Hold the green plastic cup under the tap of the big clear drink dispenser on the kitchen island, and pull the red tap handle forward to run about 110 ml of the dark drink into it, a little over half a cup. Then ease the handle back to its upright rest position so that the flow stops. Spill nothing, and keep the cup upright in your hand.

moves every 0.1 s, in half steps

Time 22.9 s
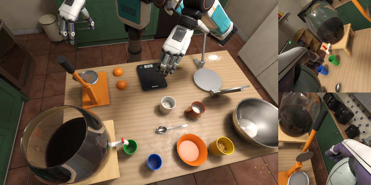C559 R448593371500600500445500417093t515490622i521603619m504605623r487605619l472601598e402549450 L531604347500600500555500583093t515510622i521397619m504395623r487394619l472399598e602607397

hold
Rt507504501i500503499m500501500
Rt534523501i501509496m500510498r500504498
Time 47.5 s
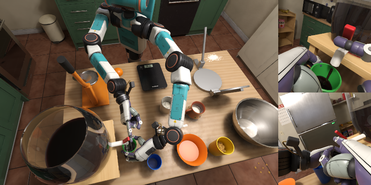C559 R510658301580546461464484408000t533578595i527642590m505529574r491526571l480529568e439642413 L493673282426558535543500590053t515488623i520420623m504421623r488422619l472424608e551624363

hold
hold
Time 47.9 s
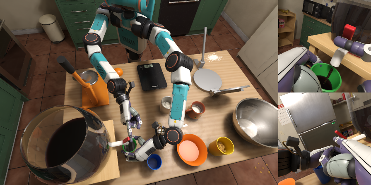C559 R510659301580546461464484408000t533578595i527642590m505529574r491526571l480529568e439642413 L493673282426558535543500590053t515488623i520420623m504421623r488422619l472424608e551624363

hold
hold
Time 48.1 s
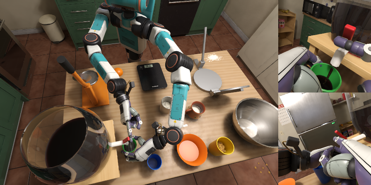C559 R510659301580546461464484408000t533578595i527642590m505529574r491526571l480529568e439641413 L493674281426558535543500590053t515488623i520420623m504421623r488422619l472424608e551624363

hold
hold
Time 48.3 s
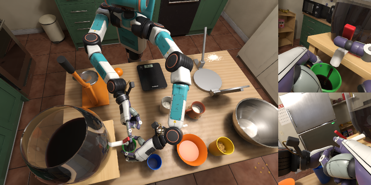C559 R510659301580546461464485408000t533578595i527642590m505529574r491526571l480529568e439642413 L493674282426558535543500590053t515488623i520420623m504421623r488422619l472424608e551624363

L498496502
R500500500 L498498500
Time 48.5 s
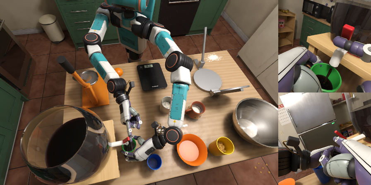C559 R510658301580546461464484408000t533578595i527642590m505529574r491526571l480529568e440641414 L493673282426558535543500590053t515488623i520420623m504421623r488422619l472424608e551624363

L502498500
R500498502
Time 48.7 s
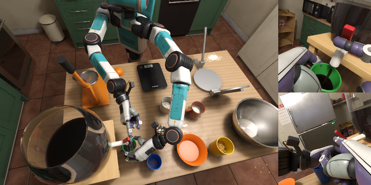C559 R510659301580546461464484408000t533578595i527642590m505529574r491526571l480529568e440641413 L493673282426558535543500590053t515488623i520420623m504421623r488422619l472424608e551624363

hold
R500496500
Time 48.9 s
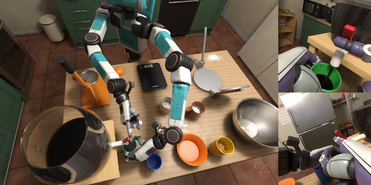C559 R510659301580546461464484408000t533578595i527642590m505529574r491526571l480529568e440641413 L493673282426558535543500590053t515488623i520420623m504421623r488422619l472424608e551624363

R494492500498502500500
R488486498496504500500
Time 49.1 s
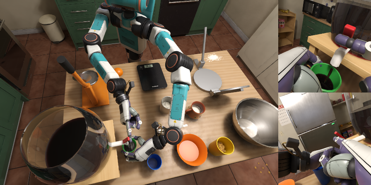C559 R509658301579546460463484409000t533578595i527642590m505529574r491526571l480529568e439641413 L493673282426558535543500590053t515488623i520420623m504421623r488422619l472424608e551624363

R486486496
R488486496498502498500i500501498
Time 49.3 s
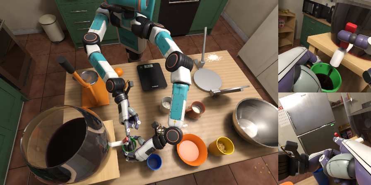C559 R508656300579545459462483409000t533578595i527641591m505529574r491526571l480529568e439641413 L493673282426558535543500590053t515488623i520420623m504421623r488422619l472424608e551624363

R486488496498504498500i501501498
R486490496498504500500
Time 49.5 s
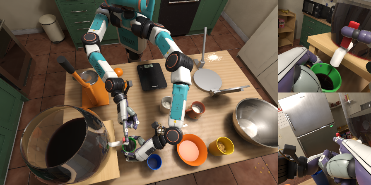C559 R506655300579544457461483410000t533578595i527642590m505529574r491526571l480529568e438641414 L493673282426558535543500590053t515488623i520420623m504421623r488422619l472424608e551624363

R486492498498504500500i501501498
R488494498i500499501
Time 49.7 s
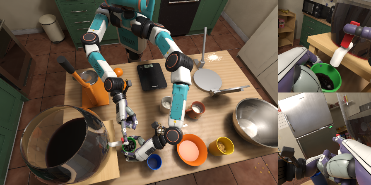C559 R505655299578544456460482410000t533578595i528640592m505529574r491526571l480529568e437641414 L493673282426558535543500590053t515488623i520420623m504421623r488422619l472424608e551624363

R488496496498502500500i498499502
R490496496i496499502
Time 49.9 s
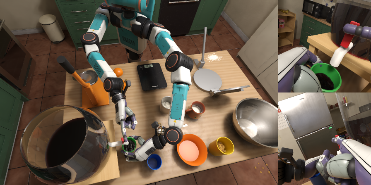C559 R504654299578544456460481410000t533578595i528638595m505529574r491526571l480529568e437641414 L493673282426558535543500590053t515488623i520420623m504421623r488422619l472424608e551624363

R492498498i496500500
Ri496502497
